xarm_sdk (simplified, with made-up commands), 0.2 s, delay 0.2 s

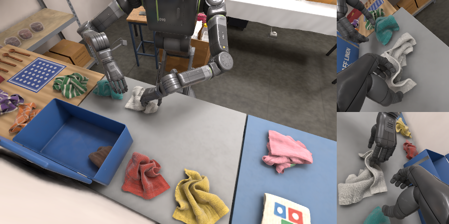R 490 -157 902, 0 0 -100, 71 70 0, 56, tips 15 12 124, 21 82 126, 4 82 126, -12 83 122, -28 84 109. L 510 11 835, 0 0 -100, 10 100 0, 48, tips 15 -15 124, 21 -78 125, 4 -78 126, -12 -79 122, -28 -81 109. Base. Camera 978 214 1514, -53 -13 -84, -24 97 0
right.set_servo_cartesian([490.2, -157.2, 901.9, -179.9, 0.2, 134.7])
right.set_gripper_position(493)
right.move_thumb(14.8, 11.7, 124.4)
right.move_index(21.1, 82.5, 125.9)
right.move_middle(3.9, 82.3, 125.5)
right.move_ring(-12.4, 83.2, 122.0)
right.move_little(-28.0, 84.4, 108.8)
left.set_servo_cartesian([510.4, 11.4, 834.5, 180.0, -0.3, 174.4])
left.set_gripper_position(424)
left.move_thumb(15.1, -15.3, 124.4)
left.move_index(21.2, -78.1, 125.5)
left.move_middle(4.1, -78.2, 125.6)
left.move_ring(-12.5, -79.3, 121.8)
left.move_little(-27.6, -80.5, 109.5)
base.move(0.0, 0.0, 0.0)

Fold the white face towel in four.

right.set_servo_cartesian([490.3, -157.2, 902.2, -179.9, 0.2, 134.7])
right.move_thumb(14.9, 11.4, 124.4)
right.move_index(21.2, 82.7, 125.9)
right.move_middle(4.4, 82.7, 125.5)
right.move_ring(-12.4, 83.0, 122.0)
right.move_little(-27.6, 85.1, 109.1)
left.set_servo_cartesian([511.1, 11.1, 831.2, 180.0, -0.2, 174.4])
left.set_gripper_position(421)
left.move_thumb(15.2, -15.0, 124.4)
left.move_index(21.2, -78.0, 125.5)
left.move_middle(4.1, -78.7, 125.6)
left.move_ring(-12.5, -79.1, 121.7)
base.move(0.2, 0.0, 0.0)
